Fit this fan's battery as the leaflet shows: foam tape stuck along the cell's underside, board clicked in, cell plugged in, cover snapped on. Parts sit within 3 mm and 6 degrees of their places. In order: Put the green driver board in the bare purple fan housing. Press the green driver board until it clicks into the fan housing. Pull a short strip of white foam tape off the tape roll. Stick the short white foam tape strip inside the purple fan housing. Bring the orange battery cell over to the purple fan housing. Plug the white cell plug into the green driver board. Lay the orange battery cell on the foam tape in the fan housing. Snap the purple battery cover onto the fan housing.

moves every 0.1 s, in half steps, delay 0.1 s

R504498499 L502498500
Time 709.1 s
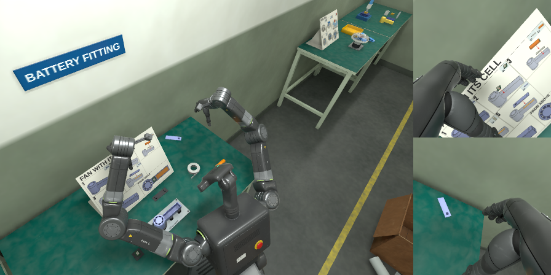C547 R510712479500600500444500583096t515488623i521606624m504606625r487607622l472604602e580719459 L428712409500600500556500417096t515512623i521394624m504394625r487393622l472396602e430725343

R504490497 L504490497
R505476493500500502500e507476491 L507476493502500502500e506482497
R507458491502500502500e516454483 L509458491e507466495
R511442490e519436477 L509442491e512452496
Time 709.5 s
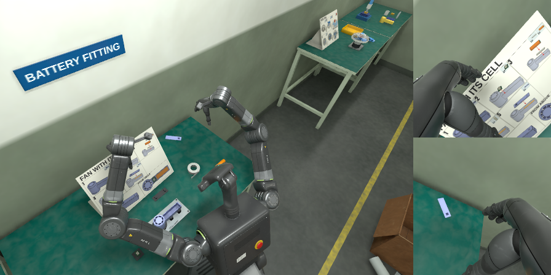C547 R511707478500600500444500583096t515488623i521606624m504606625r487607622l472604602e581714457 L428708408500600501556501417096t515512623i521394624m504394625r487393622l472396602e431722342

R509438492e510436474 L507438493e515450506
R502446500500500500500e504440475 L502444500500500500500e516454510
R498452502e504444477 L501452504e513458508
R500458502e505450483 L500458502e511460504
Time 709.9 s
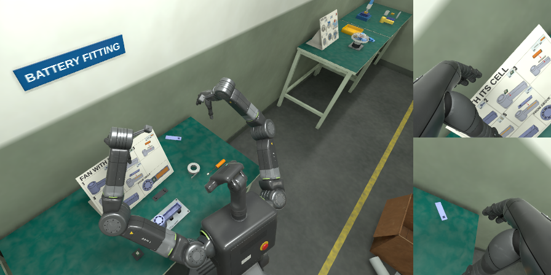C547 R511696477500600501444499583096t515488623i521606624m504606625r487607622l472604602e583700452 L429696407500600501556501417096t515512623i521394624m504394625r487393622l472396602e434711342

R502454502e505450483 L502454500e513460504
R502452500e505446481 L502452500e513456504
R502454500e503446481 L502454502e513458504
R500458502e501450482 L503456504e513458506
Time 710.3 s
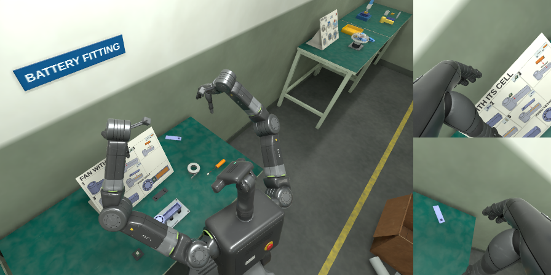C547 R511686477500600501444499583096t515488623i521606624m504606625r487607622l472604602e584689448 L429687408500600501556501417096t515512623i521394624m504394625r487393622l472396602e437703343

R499462504e499454482 L501460504e513462508
R501466504e500460486 L499466504498500500500e511468508
R501472504498500500500e500464490 L499472504e509472505
R501482504e503468493 L500482502e504478499
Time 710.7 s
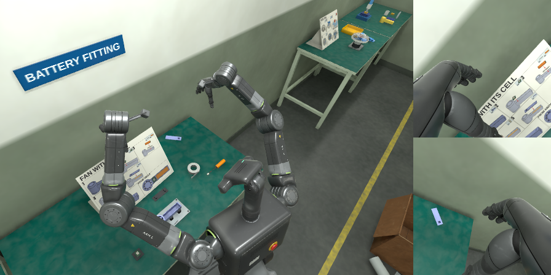C547 R511680478500600500444500583096t515488623i521606624m504606625r487607622l472604602e585680444 L428680409500600500556500417096t515512623i521394624m504394625r487393622l472396602e439695344

R500496502e502482500 L500494502500500500500
hold
R502500502500500500500
hold
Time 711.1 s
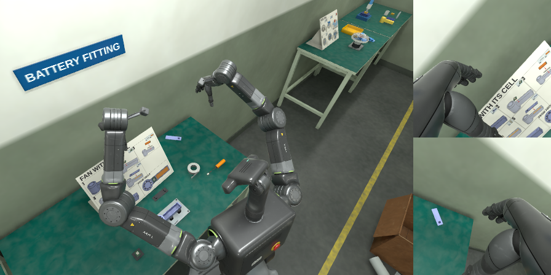C547 R510680479500600500444500583096t515488623i521606624m504606625r487607622l472604602e585679445 L427680409500600500556500417096t515512623i521394624m504394625r487393622l472396602e439694344

R504494497
hold
B496496504
B487488513
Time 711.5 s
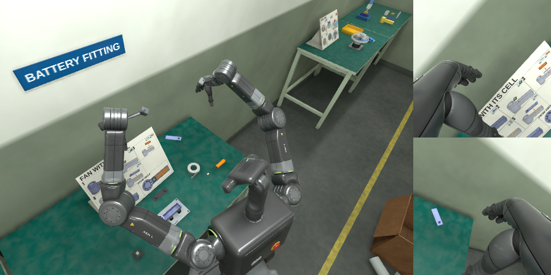C547 R510680479500600500444500583096t515488623i521606624m504606625r487607622l472604602e586678444 L427680409500600500556500417096t515512623i521394624m504394625r487393622l472396602e440694343

B476478524
B468470532
B462464538
B459461541
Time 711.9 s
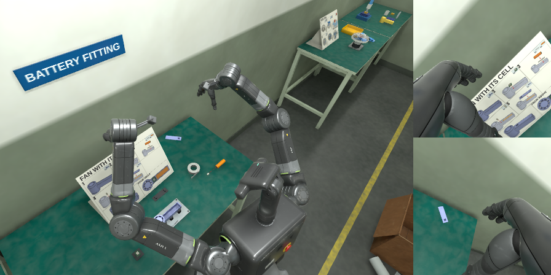C547 R516679469500600500436500577096t515488623i521606624m504606625r487607622l472604602e594678443 L440679392500600500563500423096t515512623i521394624m504394625r487393622l472396602e457694328

B460462541
B465466536
B473474528
B482483519
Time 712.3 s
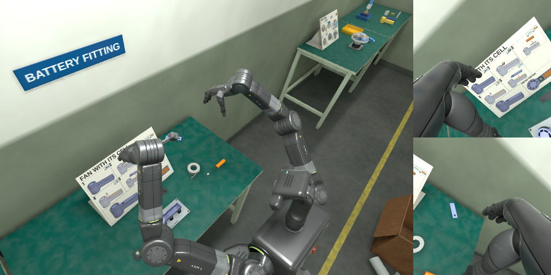C547 R523679459500600500428500569096t515488623i521606624m504606625r487607622l472604602e602678440 L456679374499600500572500430096t515512623i521394624m504394625r487393622l472396602e480694312

B492493508
hold
hold
hold
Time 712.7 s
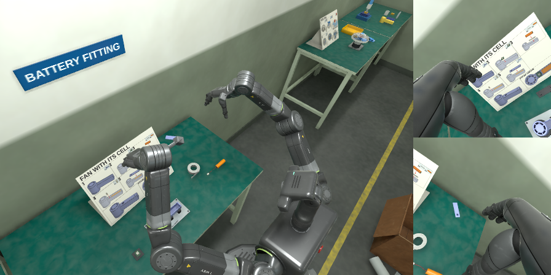C547 R522680458500600500427500568096t515488623i521606624m504606625r487607622l472604602e603679440 L457680372500600500573500431096t515512623i521394624m504394625r487393622l472396602e483694310

hold
hold
hold
hold
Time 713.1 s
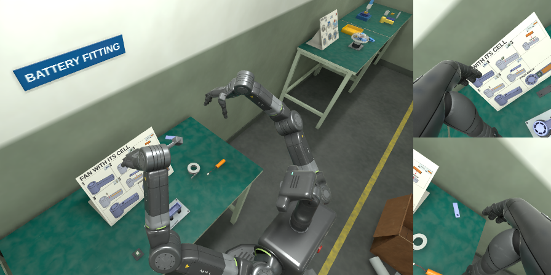C547 R523679458500600500427500568096t515488623i521606624m504606625r487607622l472604602e604678440 L458679371500600500573500431096t515512623i521394624m504394625r487393622l472396602e483694310

hold
hold
hold
hold
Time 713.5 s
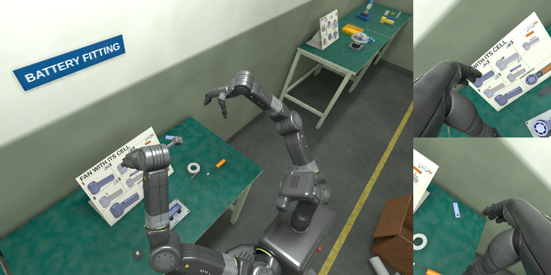C547 R523680458500600500427500568096t515488623i521606624m504606625r487607622l472604602e604678440 L457680372500600500573500431096t515512623i521394624m504394625r487393622l472396602e483694310

Li499500500m500507500r500502500
Li497500500m500533494r500520501l501508504
Li495500500m501556473r501552487l503537506
Li495500500m502552457r502563458l507561486
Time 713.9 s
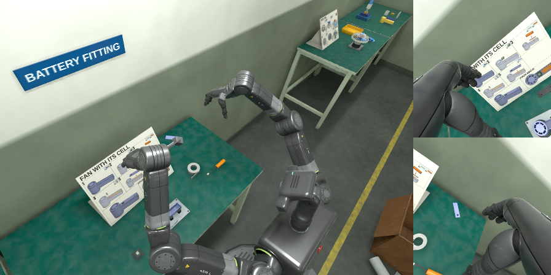C547 R523679458500600500427500568096t515488623i521606624m504606625r487607622l472604602e604678440 L457680372500600500573500431086t515512623i518395624m504427618r488417622l473408608e483694310

Lm502529460r502543447l507555457
Lm501509477r502515460l504527453
Lm501502491r501502486l501504471
Lm500500494r500500498l500500493
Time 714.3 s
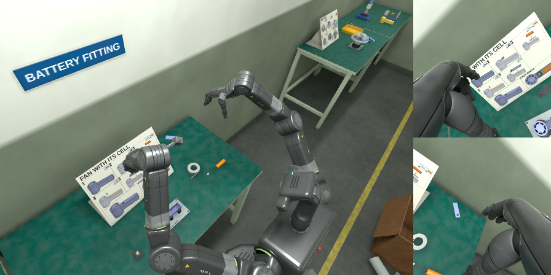C547 R523679458500600500427500568096t515488623i521606624m504606625r487607622l472604602e604678440 L457680371500600500573500431071t515512623i515395624m506457578r490460569l478461563e483694310

Lm500500496r500500497l500500497
Lr500500498l500500498
Lr500500498
Lr500500498
Ri499500500m500491500r500498500
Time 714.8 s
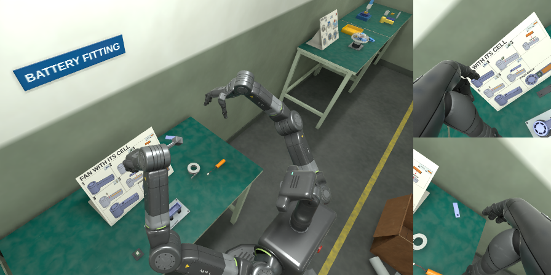C547 R523679458500600500427500568096t515488623i521606624m504606625r487607622l472604602e604678440 L457680372500600500573500431072t515512623i515395624m506457574r490460567l479461560e483694310

Ri497500500m500470494r500475500l501490505
Ri495500500m501447474r501445484l504460505
Ri495500500m502449453r502440459l507438484
Rm502469457r503461446l506447457
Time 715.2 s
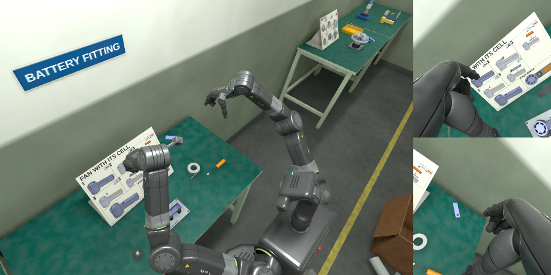C547 R523679458500600500427500568076t515488623i517605624m505554601r488553606l476564607e604678440 L457680372500600500573500431072t515512623i515395624m506457574r490460566l479461560e483694310

Rm501490474r502486464l503474456
Rl500497472
Rr500500498l500500493
Rr500501496l500501496
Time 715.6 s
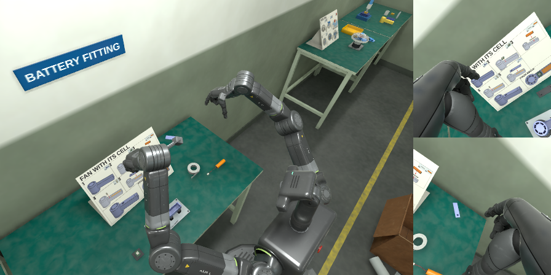C547 R523679458500600500427500569072t515488623i515605624m506544575r490540570l478539562e604678440 L457680372500600500573500431072t515512623i515395624m506457574r490460566l479461560e483694310

hold
Rr500500498l501500498
Rt500503501i500491502r500500499l501500499 L501504496500504500500t500497501i500509502
Rt500505502i500490502 L497528484500516500500t500491502i500514502e488524463
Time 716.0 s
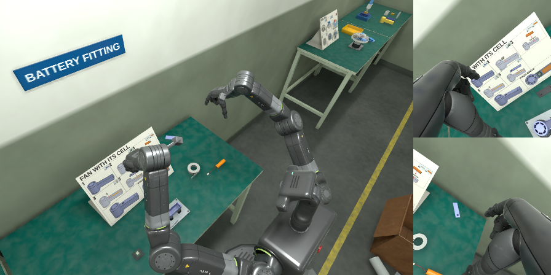C547 R523679458500600500427500568070t515488623i515604624m506544575r490540567l479539560e604678440 L457680371500600500572500430070t515512623i515396624m506457574r490460566l479461560e483695310

Ri500491501 L494554473500530500500t500489501i500516501e481538434
Rt500504501i500495500 L490566465500538500500t500488501i500512500e483544420
R502498498t500505500i500496500 L490568465500540500500t500490500i500511500e488542425
Ri500495500 L491568467500540500500t500490500i500512500e491546433
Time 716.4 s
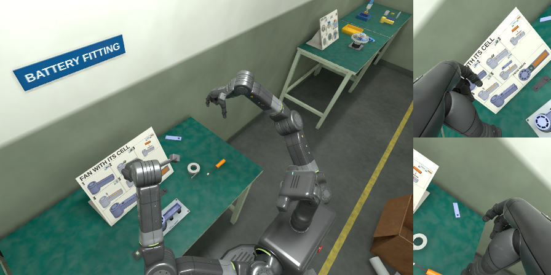C547 R523679458500600500427500568059t515494625i515593625m506544575r490540566l479539560e604678440 L455693365499600500553500415047t515498625i515415625m506457574r490460566l479461560e480702295

Rt500504500i500495500 L493568469500538500500t500490500i500512500
Rt500504500i500495500 L493566469502538500500t500490500i500512500
Rt500505500i500495500 L493568467502540498500t500491500i500512500
Ri500495500 L491568467500540498500t500491500i500512500
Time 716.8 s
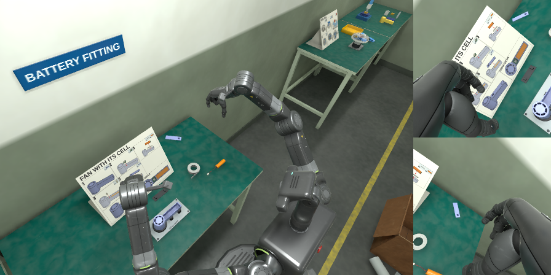C547 R523679458500600500427500569050t515500625i515587625m506544575r490540566l479539560e604678440 L453707359500600500528500404028t515486625i515429626m506457574r490460566l479461560e479713284

Rt500504500i500495500 L491566467500538500500t500491500i500506500
Rt500504500i500495500 L491566467500538500500t500490500i500504500
Rt500504500i500495500 L493566467500538500500t500488500
Rt500504500i500495500 L493566469500538500500t500497499i500505499
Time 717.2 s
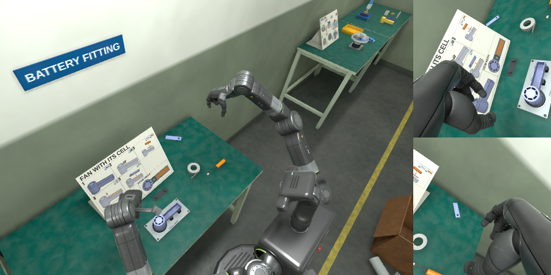C547 R523679458500600500427500568042t515505625i515581625m506544575r490540566l479539560e604678440 L451722352500600500501500400013t515475625i515437626m506457574r490460566l479461560e480721277

Rt500504500i500495500 L491568467500538500500t500493498i501510497m500500498r500499498l500499498
Rt500504500i500495500 L491568467500538500500t500499500i500501500m500499500r500499500l501500500e507522479
Rt500504500i500495500 L491568467500540500500t500493499i500503499m500500499r500500499l500500499e505516483
Rt500504500i500495500 L491566467500540500500t501488497i501507497m500500497r500500498l500500498
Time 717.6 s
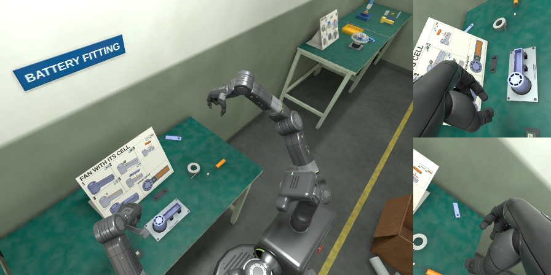C547 R523679458500600500427500568035t515509625i515575625m506544575r490540566l479539560e604678440 L448736345500600501473501404006t515470624i516441625m506456573r490459565l479461559e481726272

Rt500504500i500495500 L493568469500540500500t500499500i500496500m500500501r500500501l500500501
Rt500504500i500495500 L493568469498538500500i499494502
Rt500505500i500495500 L491566467498538500500t499506502m500500502r500500502l500500502
Rt500505500i500495500 L491566469500538500500i499497501m500500501
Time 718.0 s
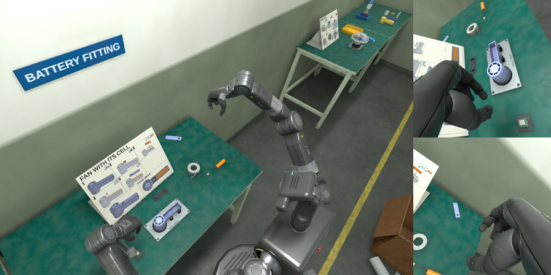C547 R523679458500600500427500568027t515514625i516569626m506543575r490540566l479539560e604679440 L446751339500600500448500415005t515468624i516439625m506456574r490460566l479461560e482730271

Rt500505500i500495500 L493568471500536500500
Rt500505500i500495500 L497568478500526500500
Rt500505500i500495500 L498564488500516502500
Rt500505500i500494500 L501566494
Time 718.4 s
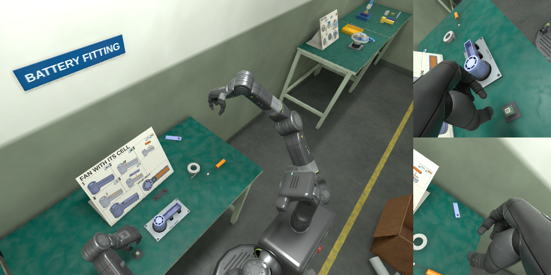C547 R523679458500600500427500568018t516520625i516564626m506543575r490540566l479539560e604679440 L444765334500600501432501426007t515469624i515438625m506456575r490460566l478461560e482735272

Rt499505500i500494500 L502560498
Rt499506500i500494500 L502534500
Rt500506500i501494500 L502510500
Rt500506500i501494500
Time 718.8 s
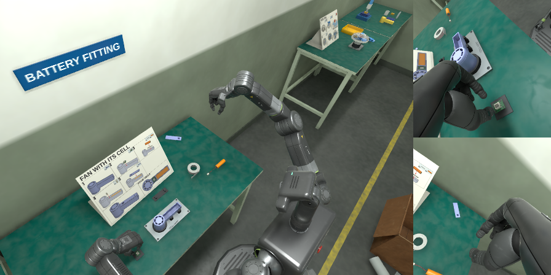C547 R523679458500600500427500568008t515527625i516557626m506543575r490540566l479539560e604679440 L444774334500600501432500427007t515469624i515438625m506456575r490460566l478461560e483737271

Rt500506500i501494500
Rt500506500
Rt500506500
Rt500506500 L504496501
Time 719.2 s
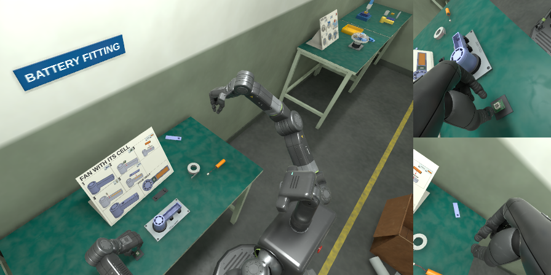C547 R523679458500600500427500569000t515534625i517549625m506543575r490540566l479539560e604679440 L444774334500600501432500427007t515469624i515438625m506456575r490460566l478461560e483737271

R506496499t500506500 L504494501
Rt500506500
Rt500507499 L504494499
Rt500504498i500498499m500500499
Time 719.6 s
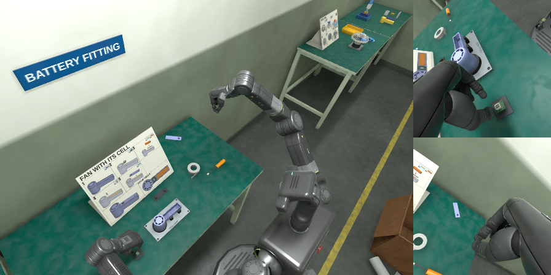C547 R523679458500600500427500568000t515538625i517550625m506543575r490540566l479539560e604678440 L444773334500600501432500427007t515469624i515438625m506456575r490460566l478461560e483737270

Rt500504498i500497499m500500498r500500499l500500499
Rt500503499i500498500r500500498l500500498
Ri500499500
Rt501506499i501497499m500500498r500500498
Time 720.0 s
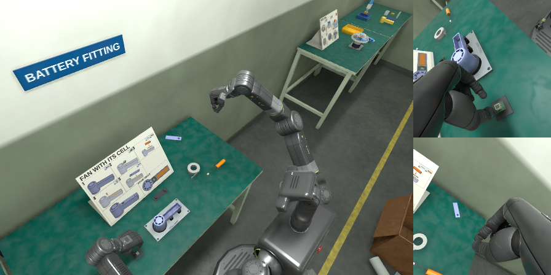C547 R523679458500600500427500568000t515539625i517551625m506544573r490540565l479539558e604678440 L444773334500600501432500427007t515469624i515438625m506456575r490460566l478461560e483737270

Rt501506498m500500497r500500498l500501498
R502500498498500502500r500500498
R497504492494498503500m500500498r500501498l500501498
R492508487489496506500m500500498r500501498
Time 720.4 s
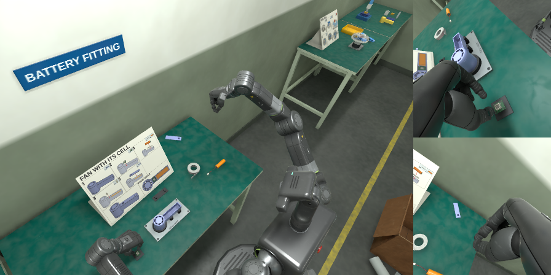C547 R523680457499600498427501568000t515540624i517551625m506544570r490541562l479540556e604679441 L444773334500600501432500427007t515469624i515438625m506456575r490460566l478461560e483737270

R487510482483496509500t500504499e497504505
R484510476480496511500e501506506
R479512469474496512500e501510506
R476514461468494515500e498516511
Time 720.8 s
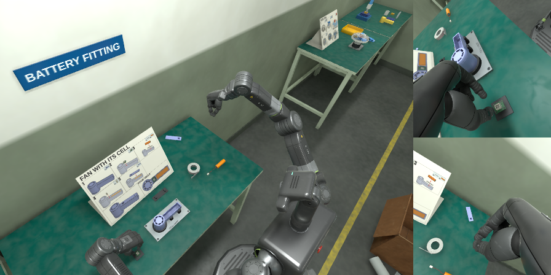C547 R518682451493598484425505566000t515539624i517551625m506544568r490541561l479540555e604681442 L444773334500600501432500427007t515469624i515438625m506456575r490460566l478461560e483737270

R473512456462494516500e498516511
R474508450456494517500e498520512
R475502445450496518500e498524514
R476498441444498517500e503528516
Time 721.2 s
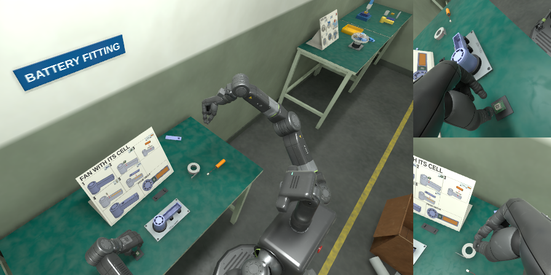C547 R511684440483588455421515560000t514539624i517551625m506544568r490541561l479540555e604685445 L444773334500600501432500427007t515469624i515438625m506456575r490460566l478461560e483737270

R478490439436498516500e501528516
R482482438430498515500e501530518
R487472441423500512500i501497499e503532518
R491460447418500509500t501504498e503530516
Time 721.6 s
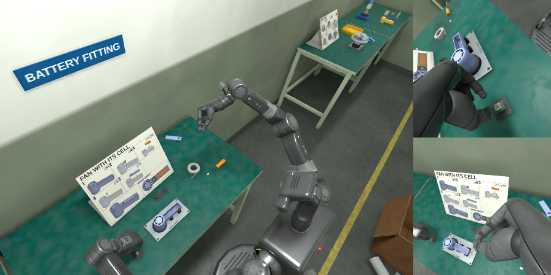C547 R507680426475555420418533548000t514539624i518551625m506544568r490541561l479540555e605690448 L444773334500600501432500427007t515469624i515438625m506456575r490460566l478461560e483737270

R495450456412500504500i500497499e503536518 Le498496500
R499438470405502501500e501538518
R504432485400502496500t500503499e503542520
R507432503395500490500e507540519
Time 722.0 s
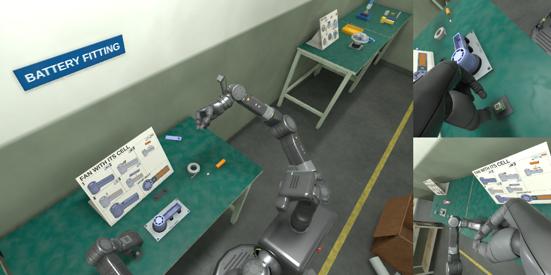C547 R505666418474495404419555519000t515539624i517551625m506544568r490541561l479540555e606698452 L444773334500600501432500427007t515469624i515438625m506456575r490460566l478461560e483736270

R506430525393498487500e511542517
R505436546390496481500e505542515
R504440564387492478500e506540513 L502494500500500500500
R504450576384490474500e508540513
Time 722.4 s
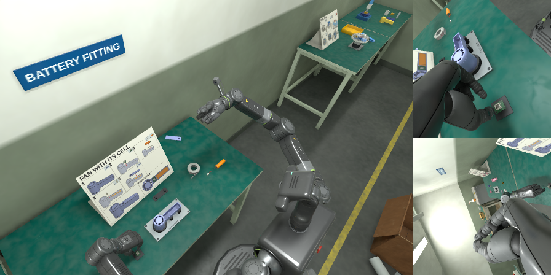C547 R506650428471432433427561470000t514539624i517551625m506544568r490541561l479540555e608705455 L444772334500600501432500427007t515469624i515438625m506456575r490460566l478461560e483736270

R493466582382488472500e504544512
R477472573382488470500e497538507
R463490544394490468500e488530502
R455504511408492468500e481522497
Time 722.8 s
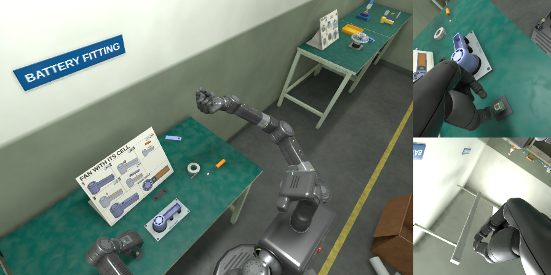C547 R500644445455411499441531425000t514539624i517551625m506544568r490541561l479540555e608712457 L444773334500600500432500427007t515469624i515438625m506456575r490460566l478461560e483737270

R455516487422494466500
R457532472431492462500
R458550466434492458500
R458572466437492451500 L502498502
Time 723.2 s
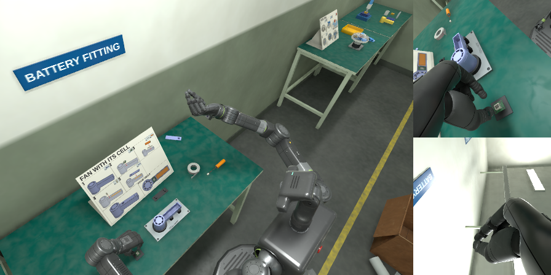C547 R489652442433436537450502413000t514539624i517551625m506544568r490541561l479540555e603716455 L444773334500600501432500427007t515469624i515438625m506456575r490460566l478461560e483736270

R459596470437490445500e476518492
R460626478432490440500
R461656484426490433500e476536492
R469676485424492427500e480538491
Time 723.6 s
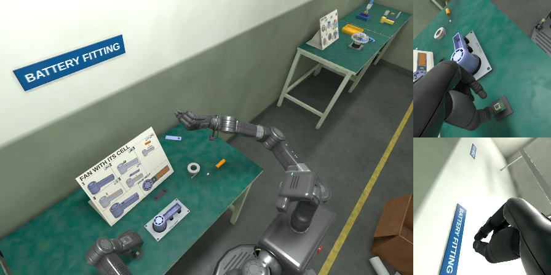C547 R479679437414492550452480415000t514539624i517551625m506544568r490541561l479540555e599722454 L444773334500600500432500427007t515469624i515438625m506456575r490460566l478461560e483737270

R484678478428490429500e480542489
R499668466432490432500e482542489
R513656455439488435500e482540489
R524636448443486438500e484538488
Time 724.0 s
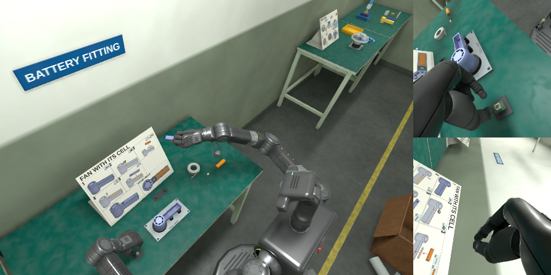C547 R478718430423555532444466424000t514539624i517551625m506544568r490541561l479540555e596731452 L444773334500600500432500427007t515469624i515438625m506456575r490460566l478461560e483736270

R534616444450486443500
R539596443455486448500
R544580444460486452500
R544564448465486457500
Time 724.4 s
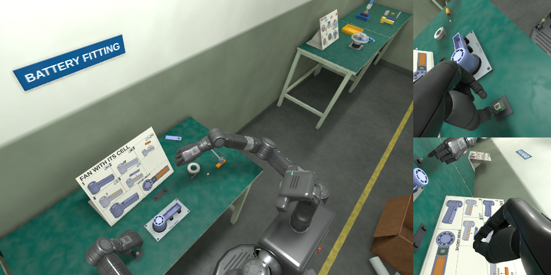C547 R486741417449586502438464430000t514539624i517551625m506544568r490541561l479540555e594737450 L444773334500600500432500427007t515469624i515438625m506456575r490460566l478461560e483736270

R541548453470486464500
R536538460475488470500
R533528466480490475500
R526520476485492480500
